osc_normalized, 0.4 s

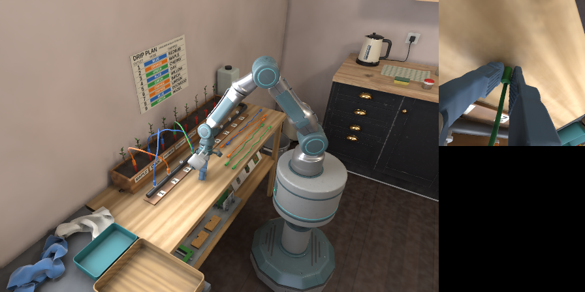R 527 177 20, 7 30 -95, -21 94 28, 14. Base. Camera 170 1177 1001, 21 -78 -60, -97 -25 -1

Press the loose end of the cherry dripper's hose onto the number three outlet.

[0.001, -0.001, 0.025, 0.000, 0.000, 0.000, 1.00, 0.000, 0.000, 0.000]
